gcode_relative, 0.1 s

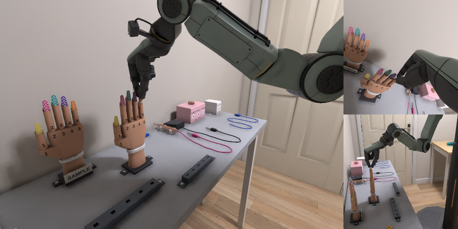R 375 595 245, 13 6 -99, 90 41 14, 0, tips 19 49 149, 22 65 150, 8 54 76, -13 51 68. Base. Camera -157 622 349, 92 -21 -32, -23 -97 -2

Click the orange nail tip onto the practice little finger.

G91 G1 X0.2 Y0.5 Z-2.4
